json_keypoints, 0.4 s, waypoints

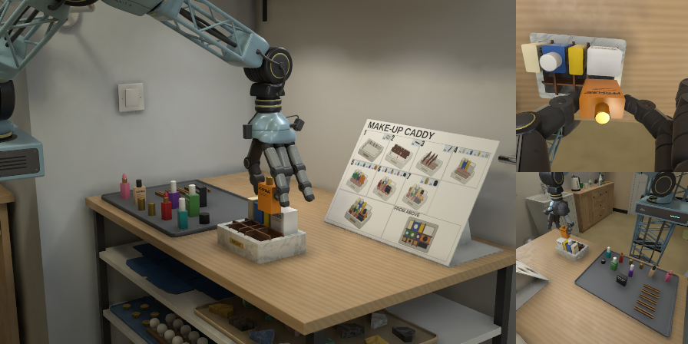R 611 -383 158, 0 -2 -100, 11 -99 2, 48, tips 0 -37 176, 30 106 172, 0 34 178, -30 95 177. Camera -156 -1680 544, 48 85 -22, 87 -50 -1
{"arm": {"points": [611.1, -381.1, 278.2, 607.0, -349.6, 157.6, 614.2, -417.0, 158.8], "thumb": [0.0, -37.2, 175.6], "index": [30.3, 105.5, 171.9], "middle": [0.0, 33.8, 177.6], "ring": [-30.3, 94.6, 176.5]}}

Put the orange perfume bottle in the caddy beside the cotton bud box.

{"arm": {"points": [610.7, -382.4, 241.8, 608.3, -359.4, 121.0, 613.0, -412.3, 122.6], "thumb": [0.0, -24.0, 172.6], "index": [30.3, 108.1, 170.1], "middle": [0.0, 15.4, 172.7], "ring": [-30.3, 94.4, 176.6]}}
